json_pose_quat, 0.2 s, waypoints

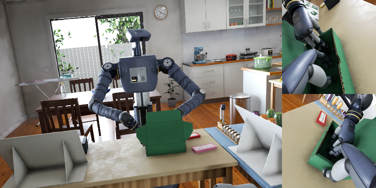R 500 37 42, -1 6 -100, -6 100 6, 27, tips 16 27 124, 24 69 125, 6 69 125, -10 41 62, -21 40 56. L 489 144 18, 1 0 -100, -35 94 -1, 30, tips 14 -25 125, 24 -70 126, 6 -70 125, -10 -41 65, -21 -39 60. Base. Camera 1851 112 659, -98 -6 -21, -4 99 -9
{"right": {"position": [0.500, 0.037, 0.042], "rotation": [0.002, 0.028, -0.999, -0.032], "gripper": 0.027, "thumb": [0.016, 0.027, 0.124], "index": [0.024, 0.069, 0.125], "middle": [0.006, 0.069, 0.125], "ring": [-0.010, 0.041, 0.062], "little": [-0.021, 0.040, 0.056]}, "left": {"position": [0.489, 0.144, 0.018], "rotation": [0.006, -0.180, 0.984, -0.002], "gripper": 0.030, "thumb": [0.014, -0.025, 0.125], "index": [0.024, -0.070, 0.126], "middle": [0.006, -0.070, 0.125], "ring": [-0.010, -0.041, 0.065], "little": [-0.021, -0.039, 0.060]}, "base": [0.000, 0.000, 0.000]}

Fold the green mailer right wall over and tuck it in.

{"right": {"position": [0.504, 0.036, 0.039], "rotation": [0.005, 0.028, -0.999, -0.033], "gripper": 0.010, "thumb": [0.016, 0.031, 0.123], "index": [0.023, 0.065, 0.125], "middle": [0.006, 0.066, 0.124], "ring": [-0.010, 0.041, 0.061]}, "left": {"position": [0.488, 0.150, -0.004], "rotation": [0.004, -0.181, 0.983, 0.010], "gripper": 0.014, "thumb": [0.015, -0.036, 0.123], "index": [0.022, -0.064, 0.125], "little": [-0.021, -0.039, 0.059]}, "base": [0.000, 0.000, -0.001]}
